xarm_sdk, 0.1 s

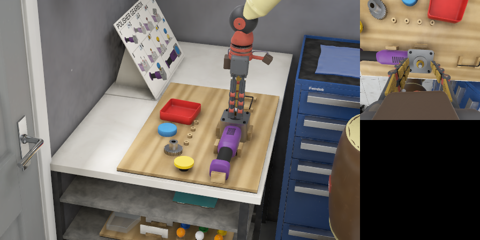R 504 -87 111, 0 0 -100, 5 -100 0, 65. Base. Camera 385 1549 943, 15 -87 -48, -98 -19 2
arm.set_servo_cartesian([503.8, -86.5, 110.8, -179.8, -0.1, 2.7])
arm.set_gripper_position(415)
base.move(0.0, 0.0, 0.0)

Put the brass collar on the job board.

arm.set_servo_cartesian([503.0, -86.6, 108.9, -179.8, 0.0, 2.1])
